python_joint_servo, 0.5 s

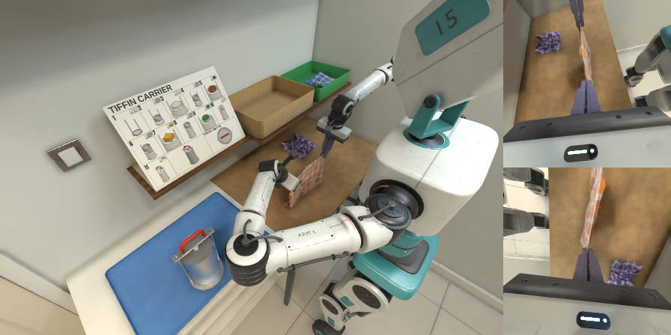R joints 112 38 -110 122 -85 75 -9, 390 -136 209, 11 0 -99, 99 0 11, 3. L joints 93 64 -100 124 -74 46 -41, 389 96 214, 9 -65 -76, -99 0 -11, 2. Torso joints 402. Base. Camera 30 641 900, 54 -49 -69, -70 -71 -5
right.servo_j([1.949, 0.669, -1.917, 2.131, -1.481, 1.315, -0.159])
right.gripper.move(0.003)
left.servo_j([1.615, 1.120, -1.748, 2.171, -1.286, 0.806, -0.711])
left.gripper.move(0.002)
torso.move(0.402)
base.move(0.000, 0.000, 0.000)

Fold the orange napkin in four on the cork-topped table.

right.servo_j([1.843, 0.658, -2.017, 2.207, -1.597, 1.219, -0.058])
left.servo_j([1.514, 1.135, -1.870, 2.216, -1.391, 0.692, -0.700])
left.gripper.move(0.003)
